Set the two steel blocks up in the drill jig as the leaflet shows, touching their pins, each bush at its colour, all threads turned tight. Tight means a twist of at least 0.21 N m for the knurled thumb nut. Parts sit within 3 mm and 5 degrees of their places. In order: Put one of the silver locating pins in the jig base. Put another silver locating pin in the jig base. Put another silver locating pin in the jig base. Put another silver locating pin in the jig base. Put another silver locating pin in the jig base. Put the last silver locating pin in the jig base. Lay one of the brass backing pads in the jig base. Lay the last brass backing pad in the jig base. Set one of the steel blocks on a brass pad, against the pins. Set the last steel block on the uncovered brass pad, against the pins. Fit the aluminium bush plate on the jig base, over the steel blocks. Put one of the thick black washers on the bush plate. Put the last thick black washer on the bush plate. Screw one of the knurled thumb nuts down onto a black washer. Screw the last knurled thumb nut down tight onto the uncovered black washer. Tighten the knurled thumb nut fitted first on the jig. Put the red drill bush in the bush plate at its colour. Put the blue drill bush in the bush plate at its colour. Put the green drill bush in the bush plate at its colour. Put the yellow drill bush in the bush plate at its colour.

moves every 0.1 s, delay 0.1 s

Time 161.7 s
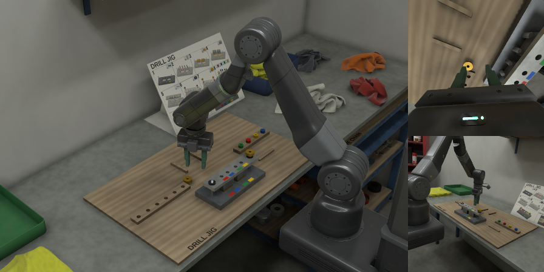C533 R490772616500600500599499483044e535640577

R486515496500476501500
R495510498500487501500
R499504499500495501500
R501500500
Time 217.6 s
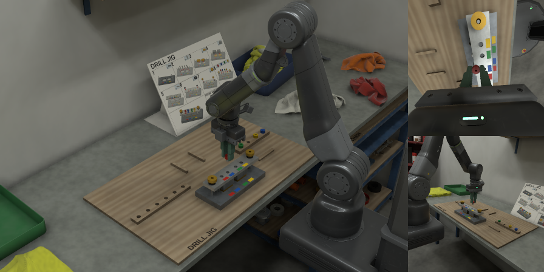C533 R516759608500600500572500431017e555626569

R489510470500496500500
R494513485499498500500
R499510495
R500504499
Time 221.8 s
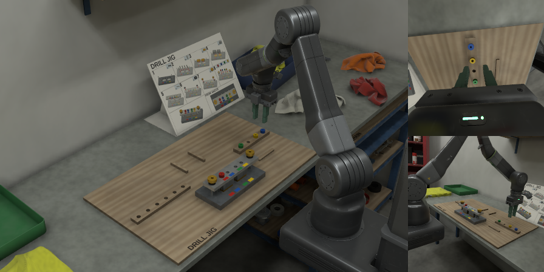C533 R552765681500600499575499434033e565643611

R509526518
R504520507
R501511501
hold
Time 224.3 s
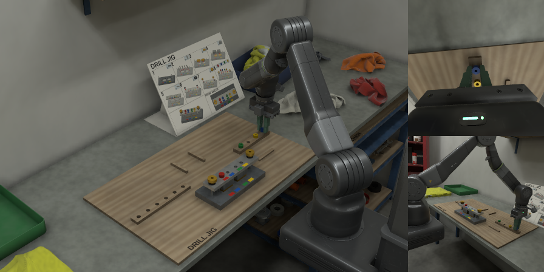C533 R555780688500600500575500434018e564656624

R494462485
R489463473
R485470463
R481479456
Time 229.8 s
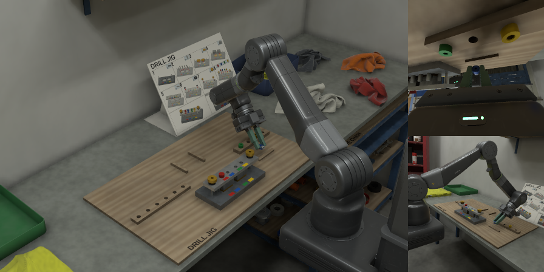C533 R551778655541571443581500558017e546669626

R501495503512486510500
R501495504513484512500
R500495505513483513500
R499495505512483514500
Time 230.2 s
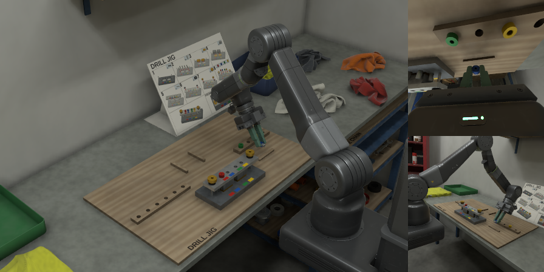C533 R551776656539584462569500572017e548659619

R499496505511483516500
R499495506510483517500
R499495506509483517500
R499496505509482517500
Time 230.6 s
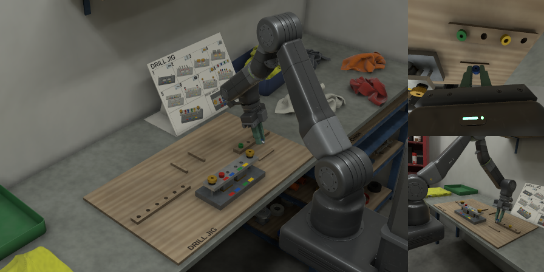C533 R551774659525596486548500588017e554647611

R499496505507482518500
R500496505506483518500
R500497505504483519500
R499498504502482519500
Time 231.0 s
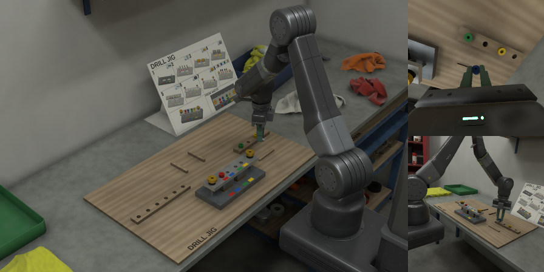C533 R550773662500600501523499597017e562641607

R499498504501482519500
R500498503500483519500
R500499502499483519500
R500499501498482519500
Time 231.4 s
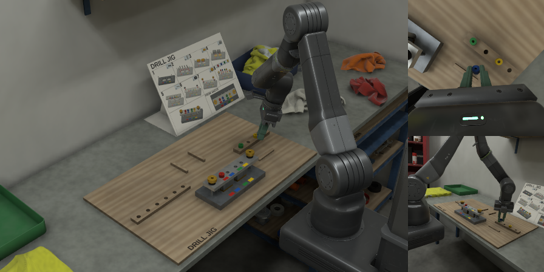C533 R550773664471596499497500600017e571640610

R499499501497482520500
R499500500496482520500
R500501498494482519500
R501501497492482518500
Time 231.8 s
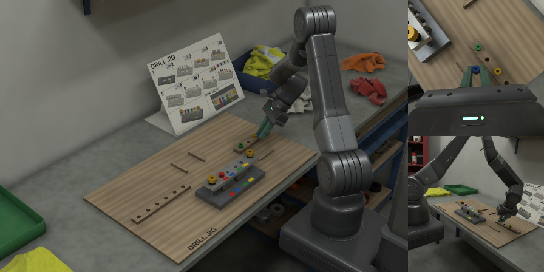C533 R549773665447583484470499595017e579647620

R501501497492482517500
R500502496492483515500
R501503496492486513500
R501503496492488511500
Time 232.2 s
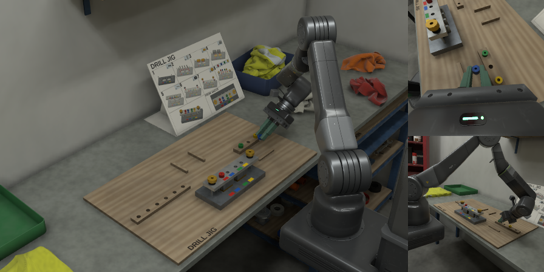C533 R550774664435563457444499583017e584663635

R501503497493491508500
R500504498495494505500
R500507498498496503500
R500510498
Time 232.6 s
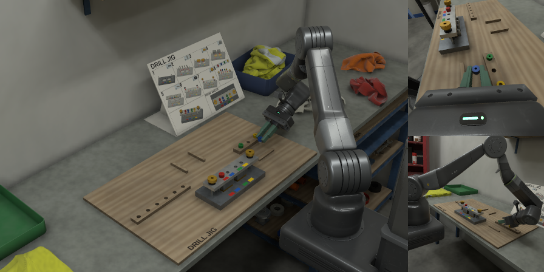C533 R550776663435551443434500575017e584671640

R500512499
R500513499500500500500
R500508499
hold
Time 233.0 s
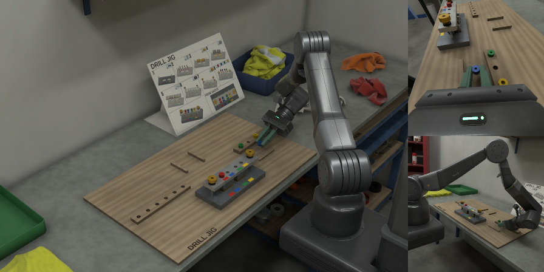C533 R550781663436551443433499574017e583674642

hold
hold
R500502499
R500504499
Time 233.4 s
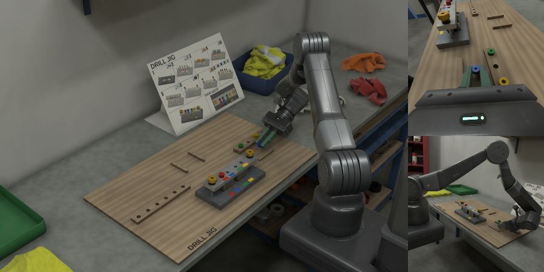C533 R550782663436551443433499574017e583675643

R500504499
hold
R500499499
hold
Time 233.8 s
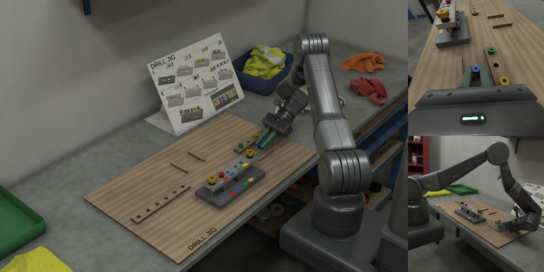C533 R550783663435550443433499574017e583676643

R500499499500500500500
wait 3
R500499499500500500510
hold
hold
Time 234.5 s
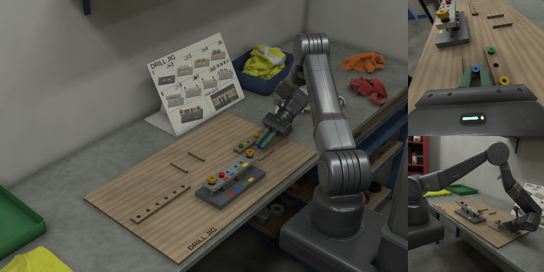C533 R550783663435550442433500574017e583676643

hold
hold
hold
hold
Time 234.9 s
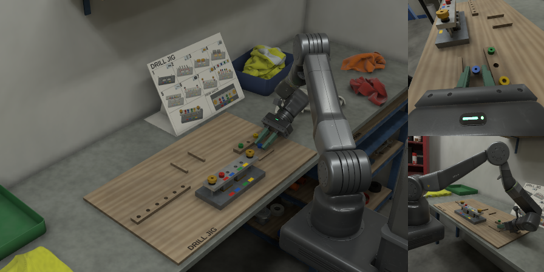C533 R550783663435550442433500574027e583676643

R500493498
R500485498
R501482499
R501483499
R500487498502500498500
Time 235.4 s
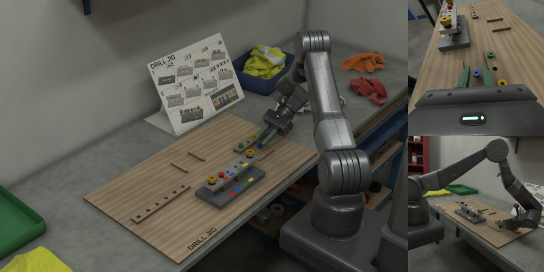C533 R550777663435550443433499574027e584671640

R500493498505499495506
R500496499508499491500
R500498499511498488500
R500498499513498486500
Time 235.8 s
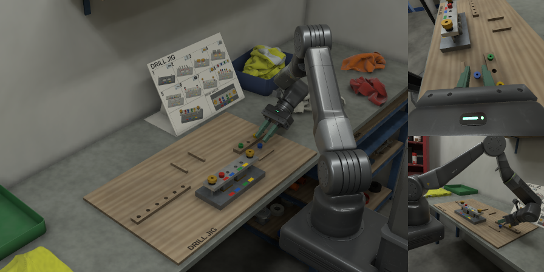C533 R550775663440559446433500574030e582666637

R501499499515498485500
R501499499515498485500
R500499499515498485500
R500500499515498485500
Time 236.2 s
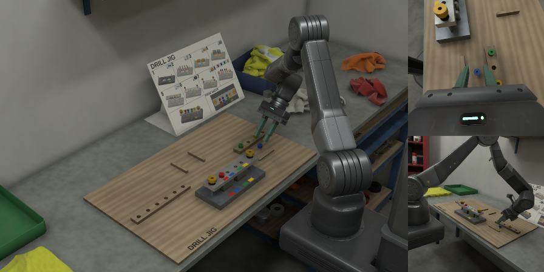C533 R550774663457580459430499572033e576655628

R500499499515498485500
R500499499515498485500
R500500499515498485500
R500501499515497486500
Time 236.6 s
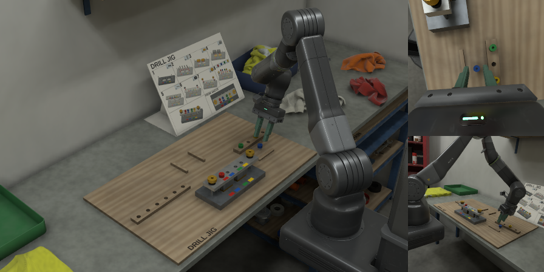C533 R550775663480596480428500569033e567645615

R500502499515498487500
R500502500512499490500
R500503500507499493500
R501503500504499496500
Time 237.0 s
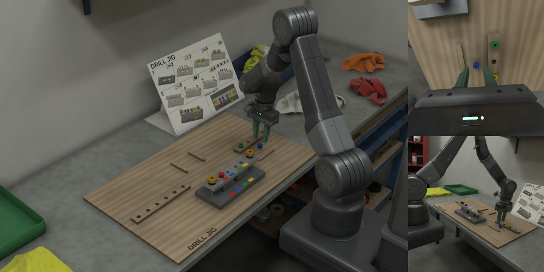C533 R550775664497600498426499567033e562643610

hold
hold
hold
R501508499
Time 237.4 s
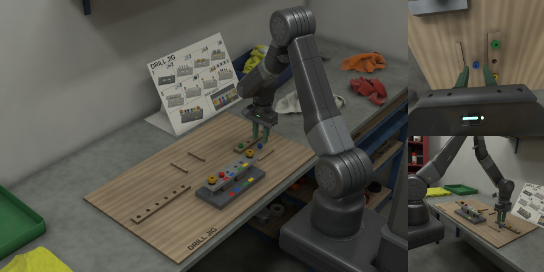C533 R550776664500600501425499566033e561643609

R501516500
R501517500
R501512499
R501506499
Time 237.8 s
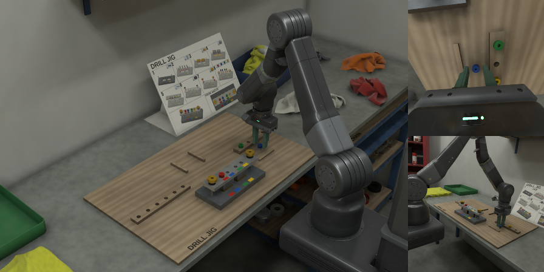C533 R551782664500600500425500566033e560646613

R500501499
hold
R500499499500500500467
hold
hold
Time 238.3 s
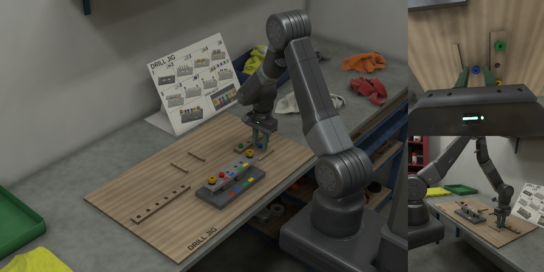C533 R551783664500600501425499566033e559647614

hold
hold
hold
hold
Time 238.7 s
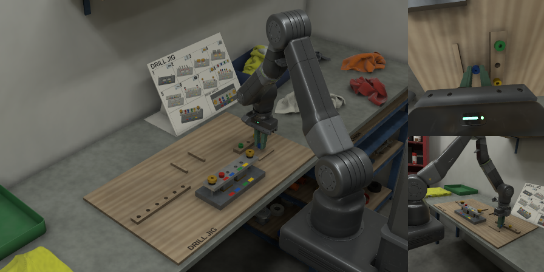C533 R551783664500600501425500566017e559647614

hold
R500498499
R500491499
R500481498
R498466495
R496456490
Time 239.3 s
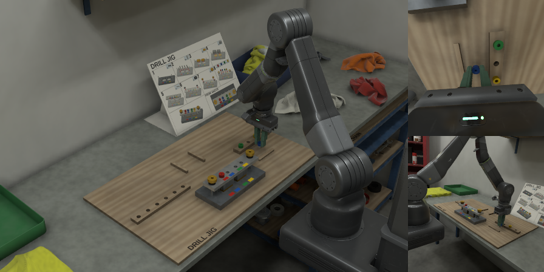C533 R550778664500600501425499567017e562642609

R490454481
R485460470
R479471461
R476482455
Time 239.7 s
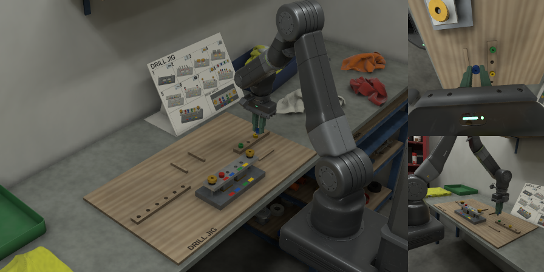C533 R546761656500600501425499567017e564633596

R475491452
R474496451
R474499451
R474500451
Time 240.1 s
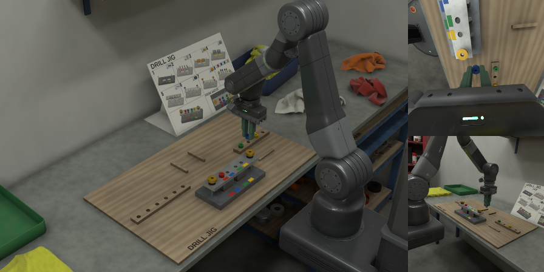C533 R535756636500600501425499567017e563627582

R474502451
R474505452
R477511458
R482515466
